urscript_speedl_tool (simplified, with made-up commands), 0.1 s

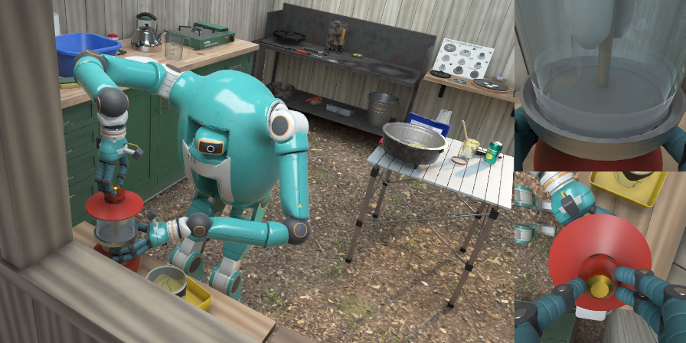R -296 639 999, 0 100 1, -28 1 -96, 30, tips 0 -24 146, 12 23 146, -12 23 147. L -292 829 1000, -95 26 -17, -18 0 98, 86, tips 0 51 146, 12 -46 147, -12 -58 147. Base. Camera 912, 6 48 88, 99 -13 0

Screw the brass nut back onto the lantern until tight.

right: speedl(in_tool([-0.003, 0.003, -0.001, 0.00, 0.02, -1.98]), a=5)
right: rq_move(194)
right: set_thumb([0.000, 0.000, 0.000])
right: set_index([0.000, 0.000, 0.000])
right: set_middle([0.000, 0.000, 0.000])
left: speedl(in_tool([0.000, 0.000, 0.000, 0.00, 0.00, 0.00]), a=5)
left: rq_move(84)
left: set_thumb([0.000, 0.011, 0.000])
left: set_index([0.000, 0.014, 0.000])
left: set_middle([0.000, 0.000, 0.000])
set_base([0.000, 0.000, 0.00])
